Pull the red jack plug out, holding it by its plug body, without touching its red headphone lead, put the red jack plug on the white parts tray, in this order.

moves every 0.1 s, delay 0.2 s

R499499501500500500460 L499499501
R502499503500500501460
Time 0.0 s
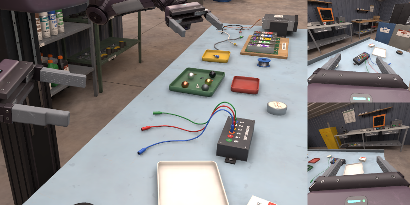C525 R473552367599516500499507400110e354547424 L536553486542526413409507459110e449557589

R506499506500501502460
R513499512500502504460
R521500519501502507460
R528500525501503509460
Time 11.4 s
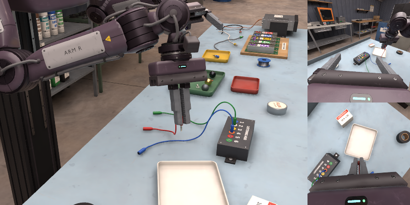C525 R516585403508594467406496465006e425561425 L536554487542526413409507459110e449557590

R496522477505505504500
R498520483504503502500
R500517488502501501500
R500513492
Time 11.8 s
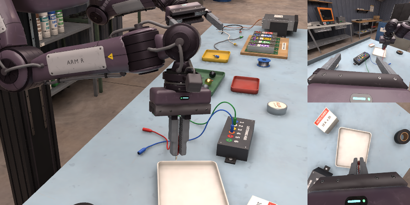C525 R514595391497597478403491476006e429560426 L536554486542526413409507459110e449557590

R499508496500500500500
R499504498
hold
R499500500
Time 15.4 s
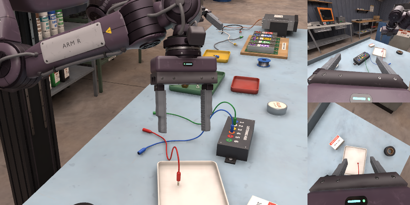C525 R515575382502591459403492477070e429555415 L536554486542526413409507459110e449556590

hold
hold
hold
hold
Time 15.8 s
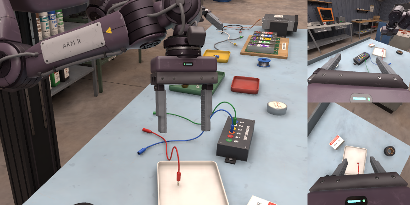C525 R515575382502591459403492477070e430555415 L536553486542526413409507459110e449556590

hold
hold
hold
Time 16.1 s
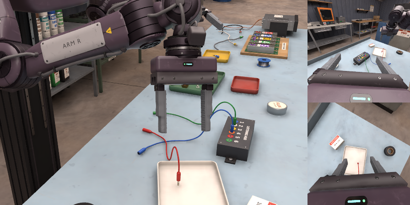C525 R515575382502591459403492477070e430555415 L536554486542526413409507459110e449556590

hold
hold
hold
hold
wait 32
done
